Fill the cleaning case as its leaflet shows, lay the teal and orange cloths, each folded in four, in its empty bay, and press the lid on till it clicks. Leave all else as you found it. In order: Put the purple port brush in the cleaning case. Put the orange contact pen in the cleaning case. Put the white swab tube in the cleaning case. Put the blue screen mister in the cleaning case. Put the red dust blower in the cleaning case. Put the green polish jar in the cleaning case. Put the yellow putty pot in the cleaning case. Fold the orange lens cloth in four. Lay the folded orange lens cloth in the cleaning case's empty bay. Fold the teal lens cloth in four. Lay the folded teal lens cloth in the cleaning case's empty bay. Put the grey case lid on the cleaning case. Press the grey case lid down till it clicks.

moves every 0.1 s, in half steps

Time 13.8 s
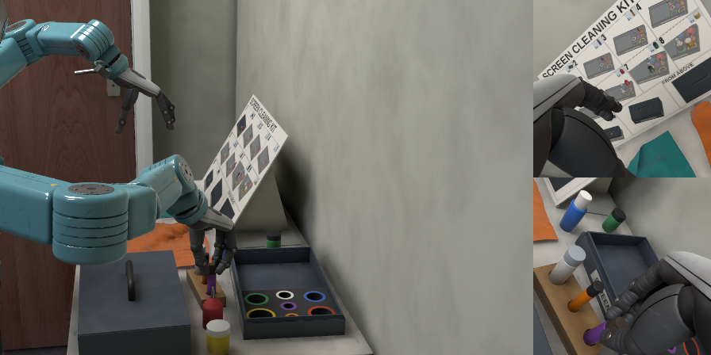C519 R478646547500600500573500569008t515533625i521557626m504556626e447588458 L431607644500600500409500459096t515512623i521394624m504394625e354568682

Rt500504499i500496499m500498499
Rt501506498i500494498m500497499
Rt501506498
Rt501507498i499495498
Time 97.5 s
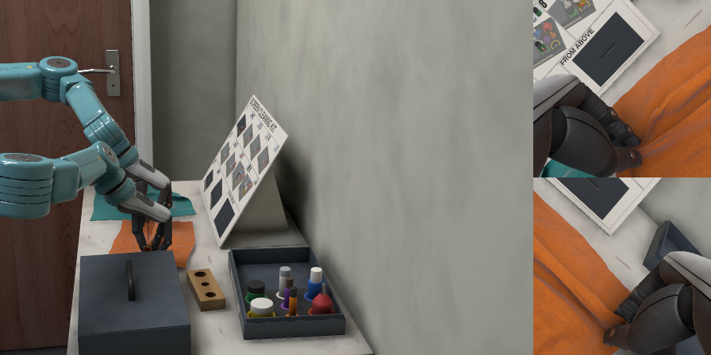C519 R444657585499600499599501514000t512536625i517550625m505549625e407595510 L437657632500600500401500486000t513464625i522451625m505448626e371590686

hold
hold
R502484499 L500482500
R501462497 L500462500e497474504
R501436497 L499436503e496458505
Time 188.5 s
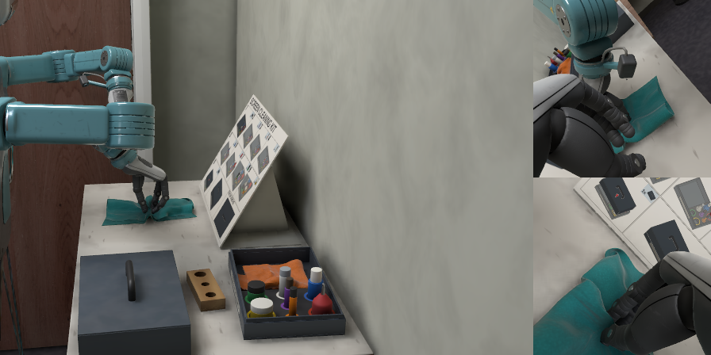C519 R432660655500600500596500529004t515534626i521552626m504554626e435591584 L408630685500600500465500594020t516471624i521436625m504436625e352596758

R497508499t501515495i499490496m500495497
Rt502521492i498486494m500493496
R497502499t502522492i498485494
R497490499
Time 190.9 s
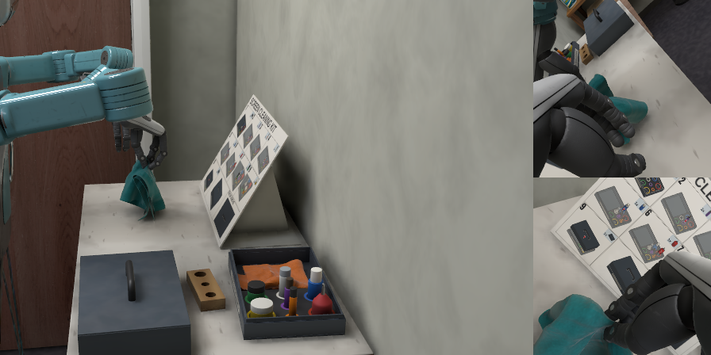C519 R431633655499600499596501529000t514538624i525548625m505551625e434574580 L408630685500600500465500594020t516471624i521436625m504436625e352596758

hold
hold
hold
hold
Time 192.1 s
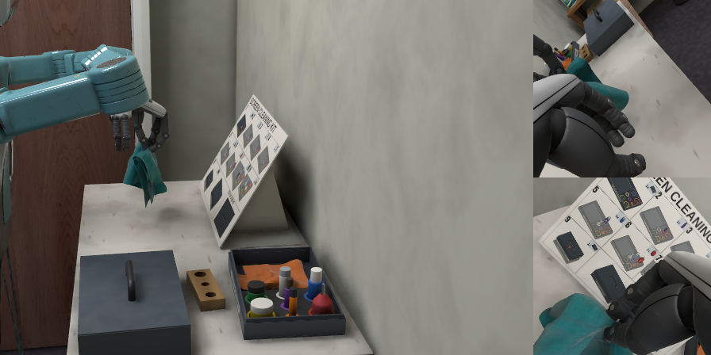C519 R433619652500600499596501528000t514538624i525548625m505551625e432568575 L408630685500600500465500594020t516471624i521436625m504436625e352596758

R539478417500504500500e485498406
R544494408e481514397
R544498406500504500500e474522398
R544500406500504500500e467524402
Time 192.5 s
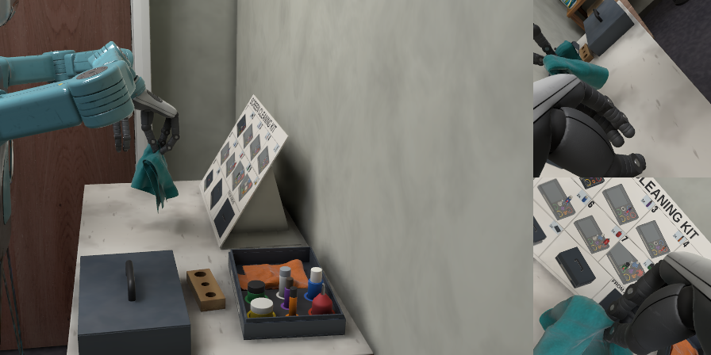C519 R442616633499600500597500526000t514538624i525548625m505551625e428570553 L408631685500600500465500594020t516471624i521436625m504436625e352596758

R544500406500504500500e461526407
R547500406498504501500e456526415
R547500406497506499500
R545500407
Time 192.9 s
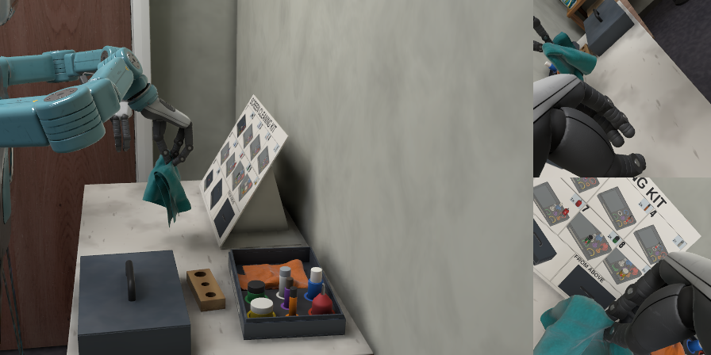C519 R452616613499600500597501523000t514538624i525548625m505551625e419576535 L408630685500600500465500594020t516471624i521436625m504436625e352596758

R545500407500504500500
R545500407500504500500
R544500406499506498500
R545500407
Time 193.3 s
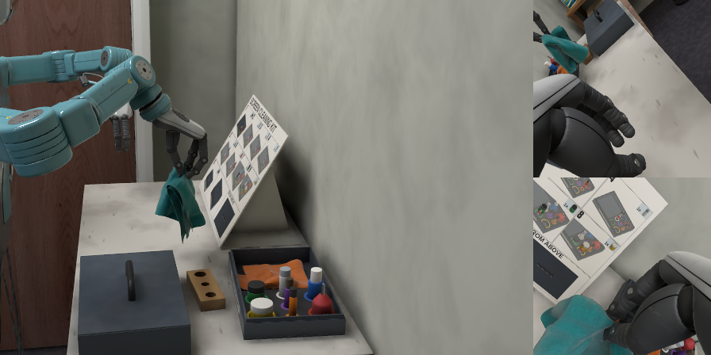C519 R462616593500600500598500520000t514538624i525548625m505551625e408582522 L408630685500600500465500594020t516471624i521436625m504436625e352596758

R545500407500504500500
R545500407500504500500
R544504408499504498500
R537522421499504498500
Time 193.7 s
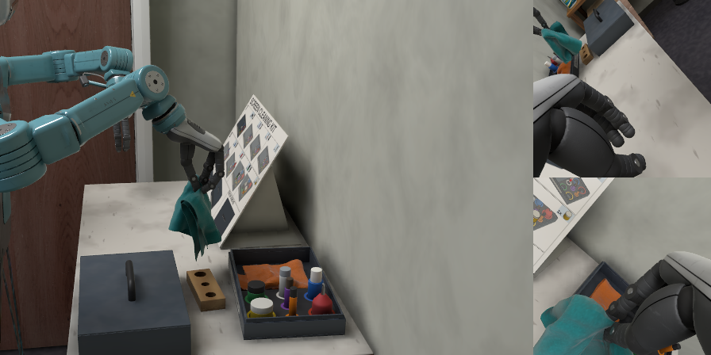C519 R472617573500600500599500517000t514538624i525548625m505551625e400586516 L408630685500600500465500594020t516471624i521436625m504436625e352596758

R529542439500504500500
R518546465
R507536487
R501520497
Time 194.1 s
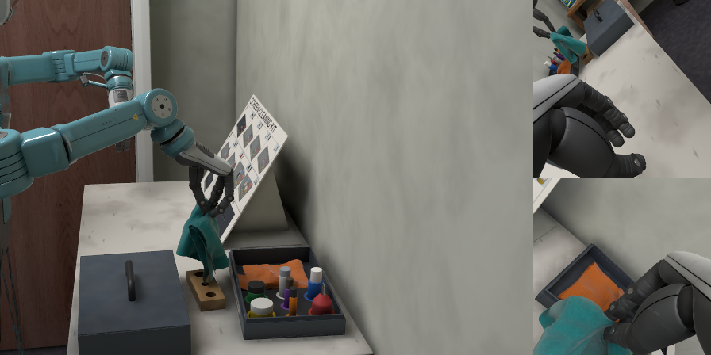C519 R476625564500600500599500515000t514538624i525548625m505551625e397588514 L408630685500600500465500594020t516471624i521436625m504436625e352596758

hold
hold
hold
hold
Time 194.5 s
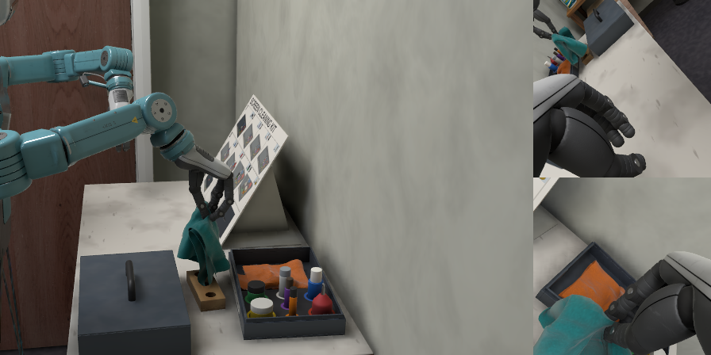C519 R476626564500600500599500515000t514538624i525548625m505551625e397588513 L408630685500600500465500594020t516471624i521436625m504436625e352596758

hold
hold
hold
R511512508498500505500
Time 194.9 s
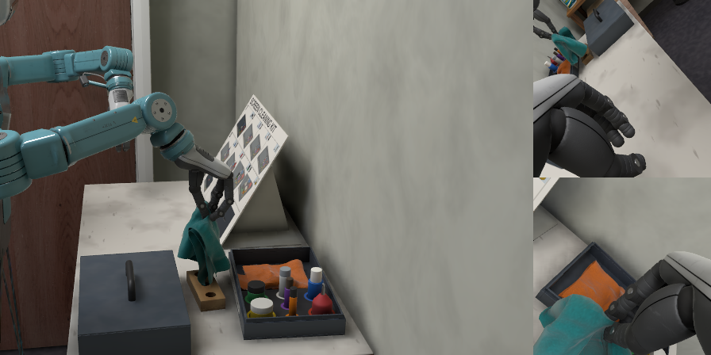C519 R476626564500600500599500515000t514538624i525548625m505551625e397588513 L408630685500600500465500594020t516471624i521436625m504436625e352596758

R524526514498500513500
R536540519499500519500
R544546519497500520500e559486541
R549548519497500520500
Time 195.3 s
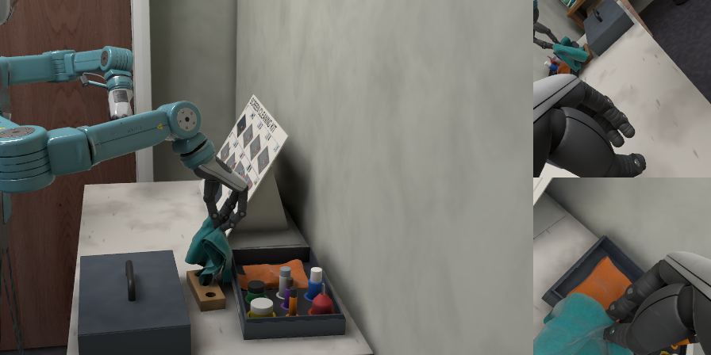C519 R482634568488599498598513515000t514538624i525548625m505551625e407587520 L408631685500600500465500594020t516471624i521436625m504436625e352596758

R553544514497500515500
R556544511497500515500
R558540510498500513500
R559536509499500507500
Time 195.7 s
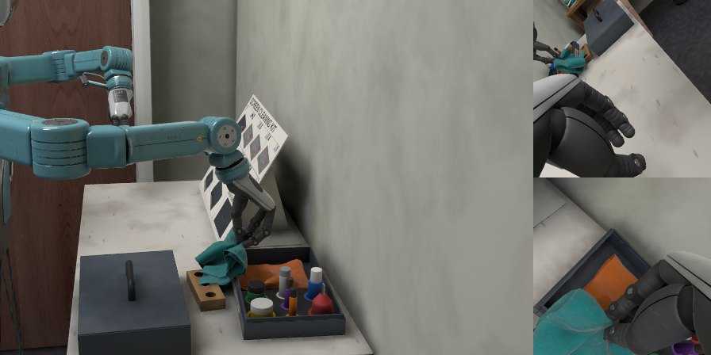C519 R493642571476597496596525515000t514538624i525548625m505551625e419586532 L408630685500600500465500594020t516471624i521436625m504436625e352596758

R562532505
R563528503
R564526504500500496500
R564526504501500488500
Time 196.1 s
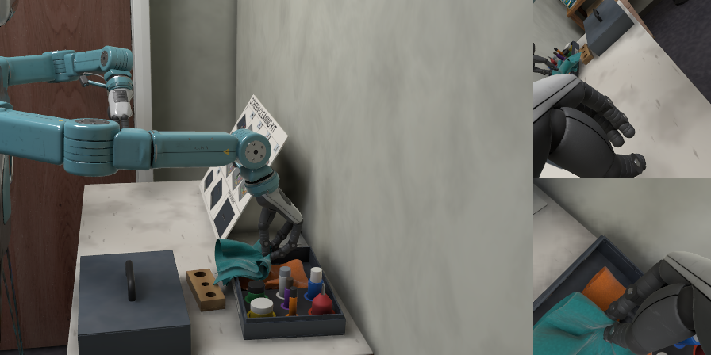C519 R506649572475597496596525515000t514538624i525548625m505551625e427590546 L408630685500600500465500594020t516471624i521436625m504436625e352596758

R560524502502500483500
R550520500502500483500
R537514501501500488500
R519508501501500493500
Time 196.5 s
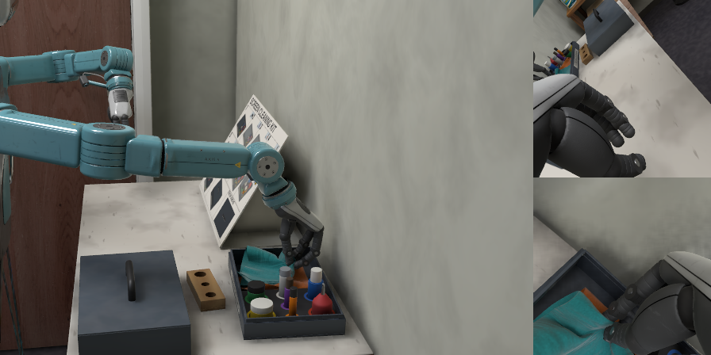C519 R517653572485599498598515516000t514538624i525548625m505551625e431594555 L408630685500600500465500594020t516471624i521436625m504436625e352596758

hold
hold
hold
Rt503520493i495489495m500495498
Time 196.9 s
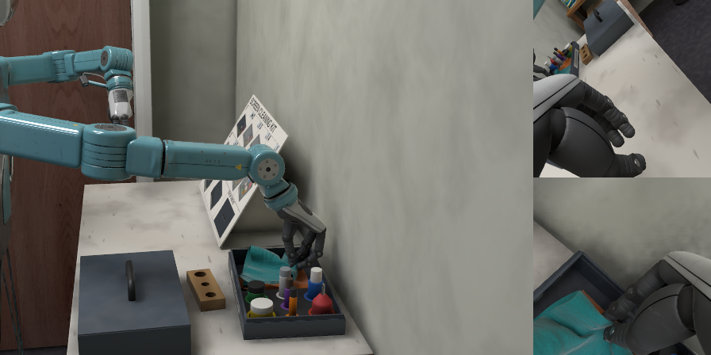C519 R518654573486599498598514516000t514538624i524548625m505551625e431594555 L408630685500600500465500594020t516471624i521436625m504436625e352596758

R499498498t503514495i496493497m499499499
R497498499t502502498i498504500m499506500
R497496499t503494500i500514501m500511501
R496492500t503493500i499518501m500511501
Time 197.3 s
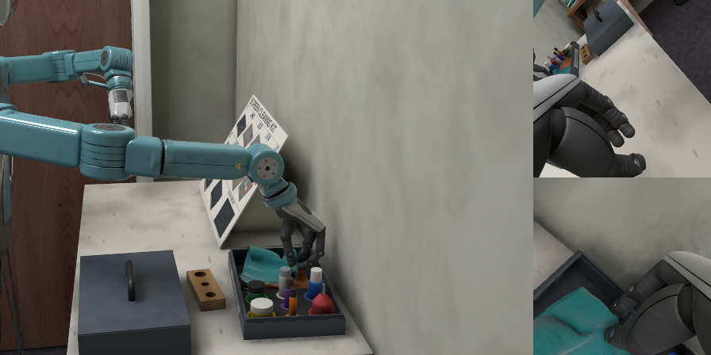C519 R518653572486599498598514516006t514536624i522555626m504559625e431594554 L408630685500600500465500594020t516471624i521436625m504436625e352596758

R495488498t503493501i499517500e497484490
R493476499t501497500i499505499m500502500
R493466499i500498499
R496476500
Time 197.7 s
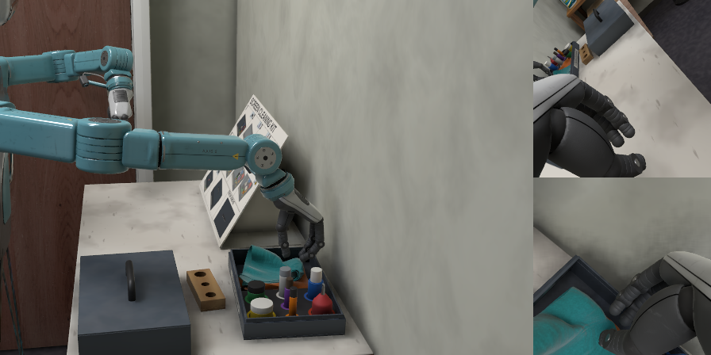C519 R516648572487599498598514516017t516531624i521564625m504563625e430590551 L408630685500600500465500594020t516471624i521436625m504436625e352596758

Rt499500500
hold
hold
R480502502500500496500
R460502506500500491500
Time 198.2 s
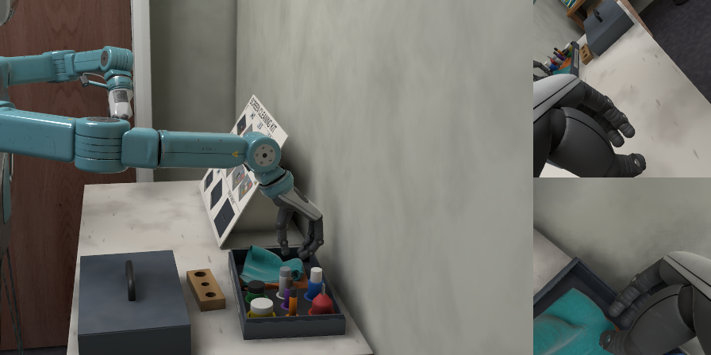C519 R515648573488599498598513516017t515531624i521562625m504563625e429590548 L408631685500600500465500594020t516471624i521436625m504436625e352596758

R436504507502500487500
R423508512503500485500
R431516515504500486500
R449522514502500492500
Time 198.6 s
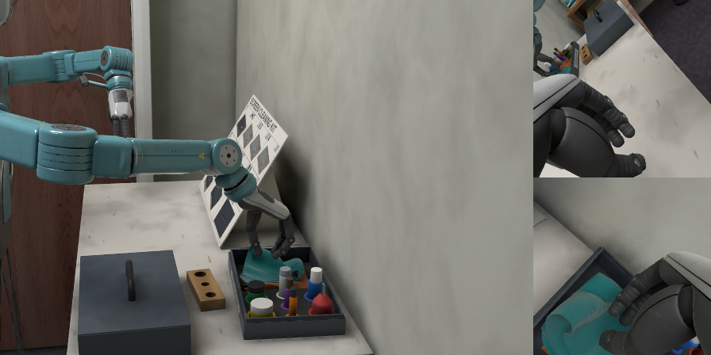C519 R501649574498600499599502516017t515531624i521562625m504563625e418589531 L408630685500600500465500594020t516471624i521436625m504436625e352596758

R469530510
R482534505
R492526493
R499514482
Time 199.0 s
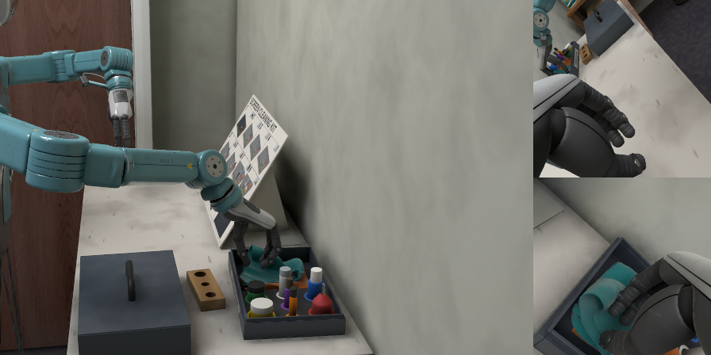C519 R497655576499600499599501516017t515531624i521562625m504563625e416591529 L408631685500600500465500594020t516471624i521436625m504436625e352596758

R502506474
R504500473
R505484479502500499500
R506468486
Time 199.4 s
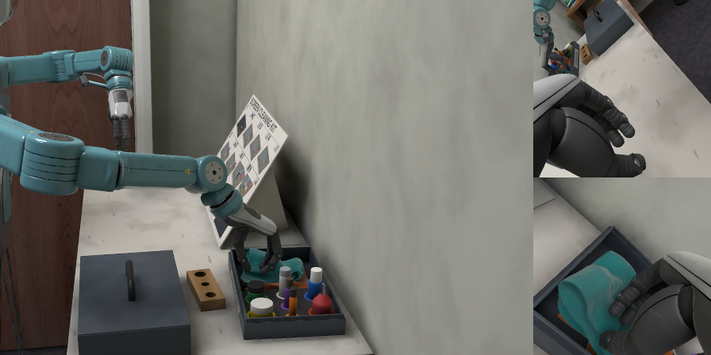C519 R497655570499600500599501516017t515531624i521562625m504563625e414591527 L408630685500600500465500594020t516471624i521436625m504436625e352596758

R504460491
R503464494
R501476497
hold
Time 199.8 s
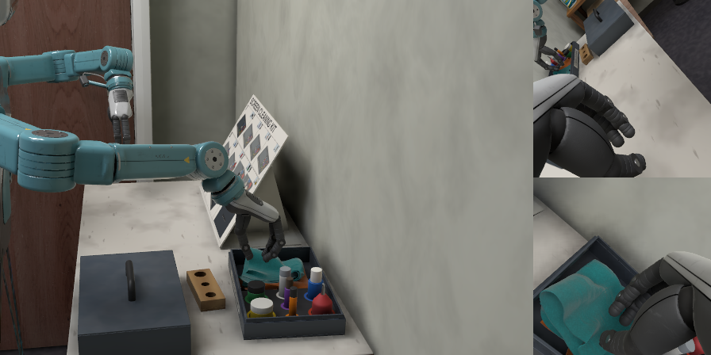C519 R498648568500600500599500516017t515531624i521562625m504563625e413590526 L408630685500600500465500594020t516471624i521436625m504436625e352596758

R500500500
hold
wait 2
R498516501
R497530499e504500503
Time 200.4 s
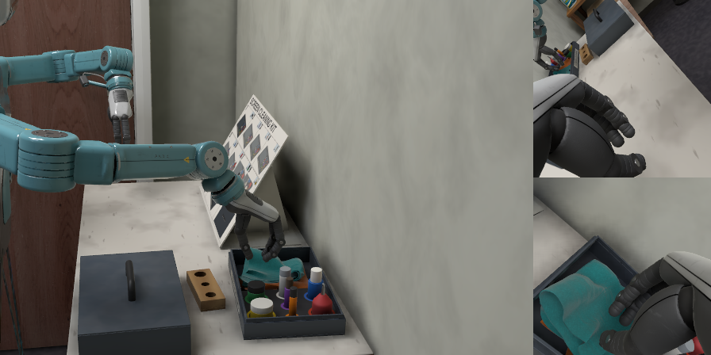C519 R498649568500600500599500516017t515531624i521562625m504563625e413590526 L408630685500600500465500594020t516471624i521436625m504436625e352596758

R496540497
R497536495
R498526488
R503512480
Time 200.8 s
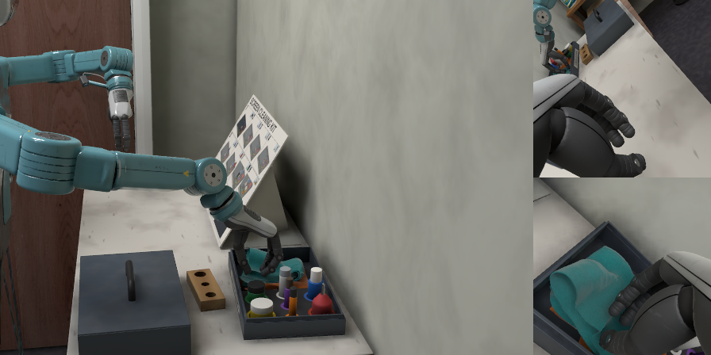C519 R498656567500600500599500516017t515531624i521562625m504563625e413591526 L408630685500600500465500594020t516471624i521436625m504436625e352596758

R504504478
R504496478
R502478483
R501460490
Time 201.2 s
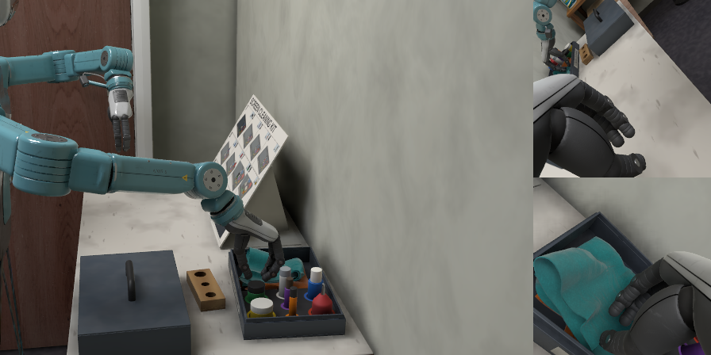C519 R498656563499600500599500516017t515531624i521562625m504563625e412591525 L408630685500600500465500594020t516471624i521436625m504436625e352596758

R501454497
R500460500
R498476501
hold
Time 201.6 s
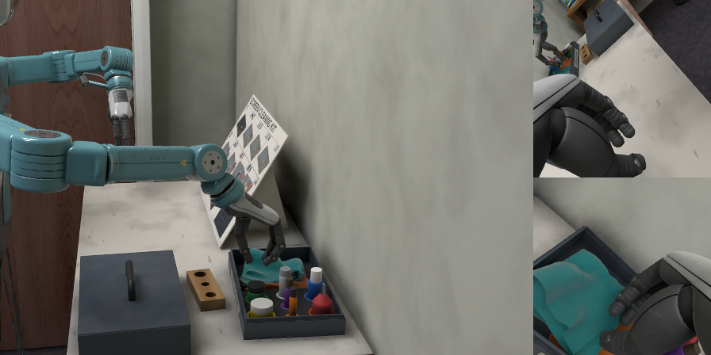C519 R498647562500600500599500516017t515531624i521562625m504563625e411589524 L408630685500600500465500594020t516471624i521436625m504436625e352596758

hold
hold
hold
R499514512
R498528526
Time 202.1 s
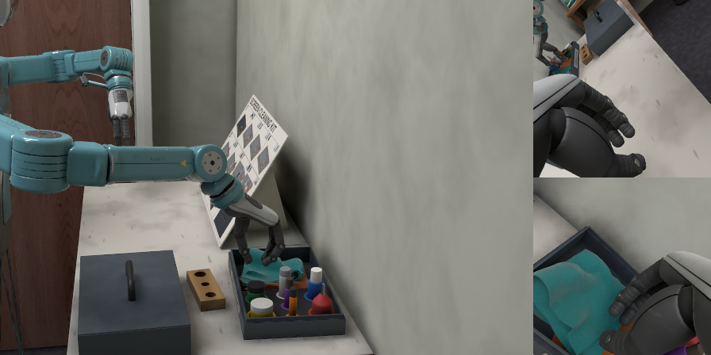C519 R498649564500600500599500515017t515531624i521562625m504563625e411590524 L408630685500600500465500594020t516471624i521436625m504436625e352596758

R497538529
R498538522
R499534507
R500526496
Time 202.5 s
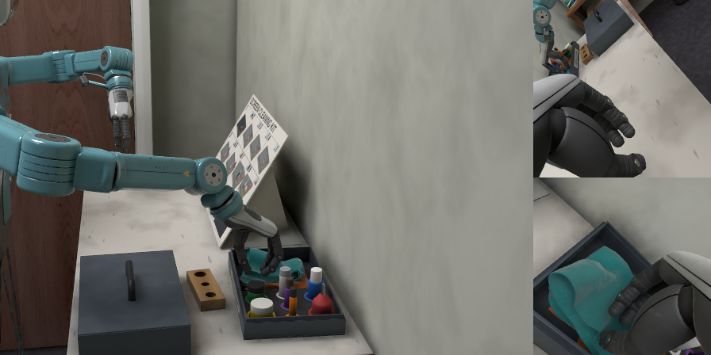C519 R498656567499600500599501516017t515531624i521562625m504563625e413591526 L408630685500600500465500594020t516471624i521436625m504436625e352596758

R503516485
R505504479
R505498479
R503492480
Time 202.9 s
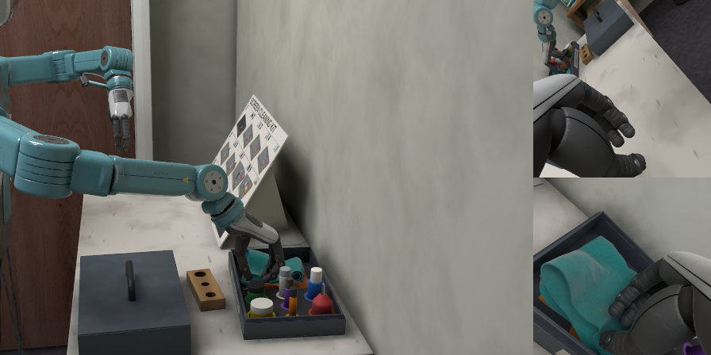C519 R498657563500600500599500516017t515531624i521562625m504563625e413592525 L408630685500600500465500594020t516471624i521436625m504436625e352596758

R501474488
R499456498
R497452504e495482496
R497460504
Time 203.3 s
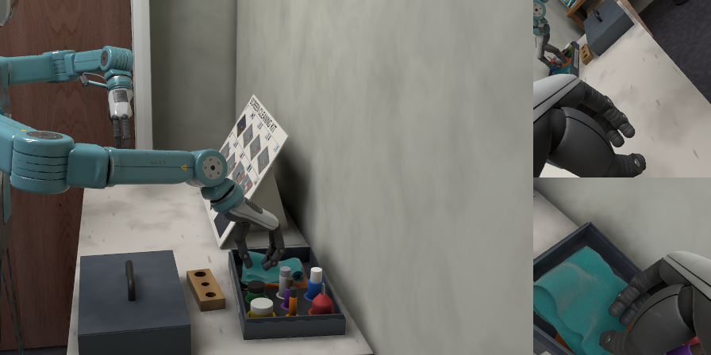C519 R498650563500600500599500516017t515531624i521562625m504563625e411590524 L408630685500600500465500594020t516471624i521436625m504436625e352596758

R498476501
hold
hold
hold
R500482500t500494500i500506500m500506500
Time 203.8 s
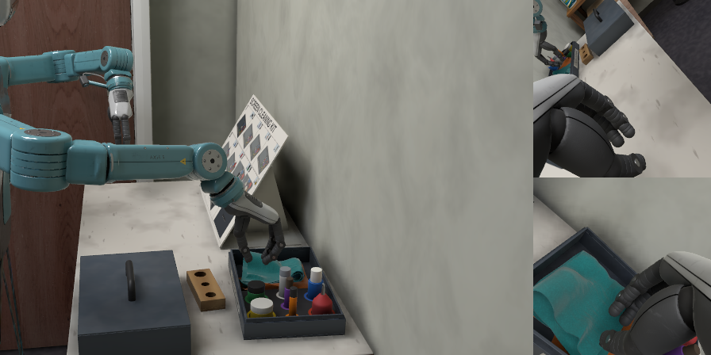C519 R498647563500600500599500516017t515531624i521562625m504563625e411589524 L408630685500600500465500594020t516471624i521436625m504436625e352596758

R497460499t500488500i500512500m500512500
R487436493
R472426486
R444444471500498500500
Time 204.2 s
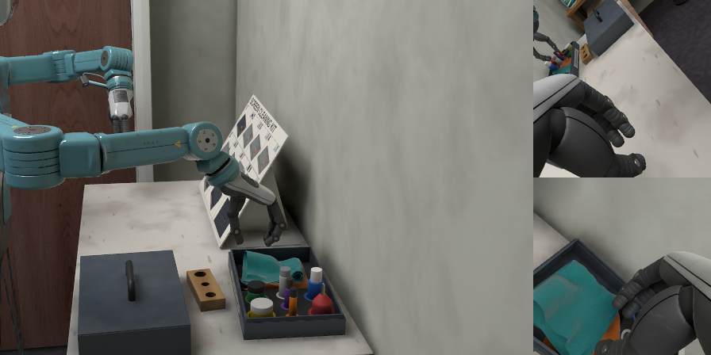C519 R496637562500600500599500516038t515521624i521573625m504573625e408587521 L408630685500600500465500594020t516471624i521436625m504436625e352596758

R420474457500496500500
R406492448500494500500
R404498448
R402500448499496503500
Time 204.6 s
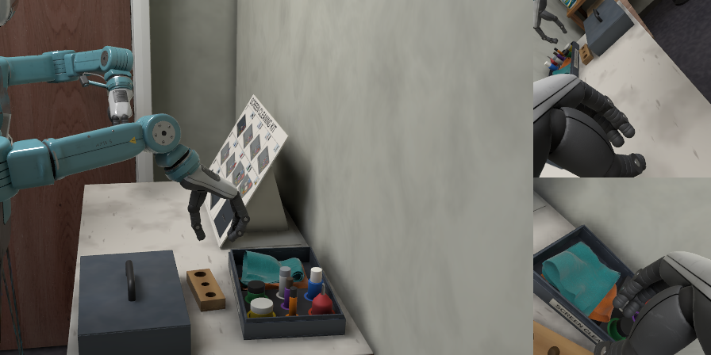C519 R477631551501600500598499519040t515519624i521574625m504574625e390591510 L408630685500600500465500594020t516471624i521436625m504436625e352596758

R402502448499496503500e401532467 Le500500500
R403502450501494502500e398538475
R404502449e398538484
R407502450501496502500
